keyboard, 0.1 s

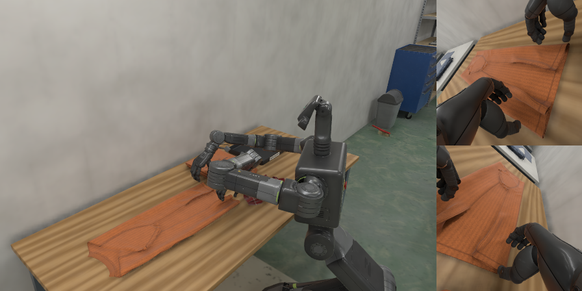R -62 918 1534, 0 100 0, -76 0 -65, 50, tips 15 14 124, 21 79 126, 4 79 126, -13 80 121, -28 82 109. L 64 923 1376, 1 100 0, 98 -1 18, 50, tips 15 -14 124, 21 -79 125, 4 -79 125, -13 -80 122, -28 -81 109. Base. Camera 992, 1 43 90, 100 -2 0

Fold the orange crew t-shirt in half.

R> a4 f6 s2 q2 L> d2 f5 w8 q1
